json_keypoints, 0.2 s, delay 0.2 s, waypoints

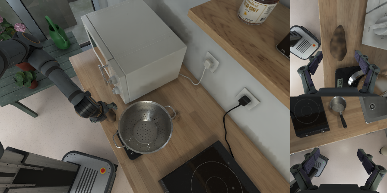R 662 -205 342, 38 19 -90, 48 -88 2, 106. L 243 367 66, 2 28 -96, 66 72 23, 94. Camera 506 117 833, -12 45 -88, 97 25 0
{"right": {"points": [616.0, -227.4, 450.0, 632.0, -149.8, 340.1, 692.2, -260.4, 342.9]}, "left": {"points": [240.6, 332.4, 181.1, 281.0, 407.5, 79.1, 205.6, 325.6, 53.0]}}

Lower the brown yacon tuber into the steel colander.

{"right": {"points": [616.1, -227.8, 450.3, 632.3, -150.2, 340.4, 692.5, -260.8, 343.4]}, "left": {"points": [240.8, 341.4, 146.3, 282.5, 416.4, 44.8, 206.3, 335.4, 18.0]}}
